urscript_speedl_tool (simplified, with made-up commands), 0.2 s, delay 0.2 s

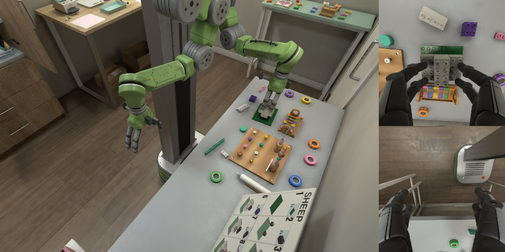R -181 684 529, 0 100 0, 58 0 81, 126, tips 18 -74 147, 18 74 147, -18 74 147, -18 -74 147. L 381 699 740, 0 100 1, 51 -1 86, 58, tips 19 37 147, 18 -37 147, -18 -37 146, -18 36 147. Base. Camera 786, 0 76 65, 100 0 0

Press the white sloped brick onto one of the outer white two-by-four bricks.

right: speedl(in_tool([0.000, 0.000, 0.000, 0.00, 0.00, 0.00]), a=5)
right: rq_move(0)
right: set_thumb([0.000, 0.000, 0.000])
right: set_index([0.000, 0.000, 0.000])
right: set_middle([0.000, 0.000, 0.000])
right: set_ring([0.000, 0.000, 0.000])
left: speedl(in_tool([0.047, -0.004, -0.066, 0.01, 0.00, -0.87]), a=5)
left: rq_move(95)
left: set_thumb([0.000, 0.000, 0.000])
left: set_index([0.000, 0.000, 0.000])
left: set_middle([0.000, -0.005, 0.001])
left: set_ring([0.000, 0.000, 0.000])
set_base([0.000, 0.000, 0.00])
